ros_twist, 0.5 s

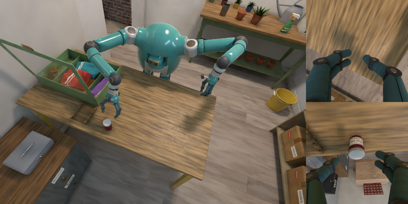R 649 -210 121, 49 -8 -87, 17 99 1, 78, tips 0 -48 145, 12 47 146, -12 47 146. L 392 363 223, 21 -17 -96, -96 -22 -17, 25, tips 0 22 146, 12 -20 147, -12 -21 146. Base. Camera 1131 89 1021, -58 -4 -81, -20 98 9

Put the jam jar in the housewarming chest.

right_twist: {linear: {x: 0.026, y: -0.008, z: -0.045}, angular: {x: 0.00, y: 0.00, z: 0.00}}
right_gripper: {position: 0.078}
right_thumb: {thumb_x: 0.000, thumb_y: 0.000, thumb_z: 0.000}
right_index: {index_x: 0.000, index_y: 0.000, index_z: 0.000}
right_middle: {middle_x: 0.000, middle_y: 0.000, middle_z: 0.000}
left_twist: {linear: {x: 0.000, y: 0.000, z: 0.000}, angular: {x: 0.00, y: 0.00, z: 0.00}}
left_gripper: {position: 0.026}
left_thumb: {thumb_x: 0.000, thumb_y: 0.000, thumb_z: 0.000}
left_index: {index_x: 0.000, index_y: 0.000, index_z: 0.000}
left_middle: {middle_x: 0.000, middle_y: 0.000, middle_z: 0.000}
cmd_vel: {linear: {x: 0.000, y: 0.000}, angular: {z: 0.000}}
